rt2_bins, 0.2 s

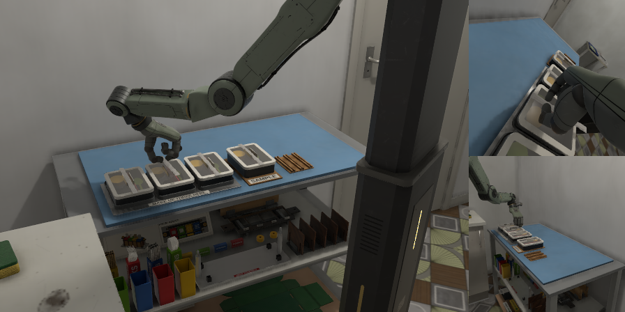R 598 63 897, -3 2 -100, -41 -91 -1, 0, tips 23 42 129, 25 68 131, 8 54 76, -13 52 68. Base. Camera -414 986 1599, 55 -70 -45, -78 -62 1

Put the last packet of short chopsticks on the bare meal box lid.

0 128 128 120 127 129 130 255 128 128 128 128 128 128 128 128 128 128 128 128 128 128 128
